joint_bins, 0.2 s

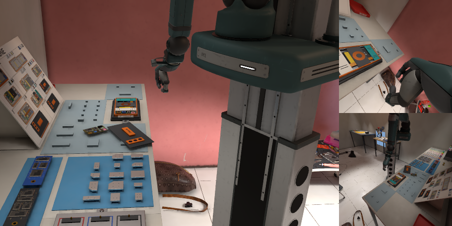R joints 108 60 112 -29 0, -86 -493 71, 0 0 -100, -32 -95 0, 16, tips 17 25 106, 17 69 107, 7 43 74. Torso joints 803. Base. Camera 738 566 527, -59 -72 -38, -78 62 3

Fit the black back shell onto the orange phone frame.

128 128 128 128 128 43 128 128 128 128 128 128 128 128 128 128 89 126 151
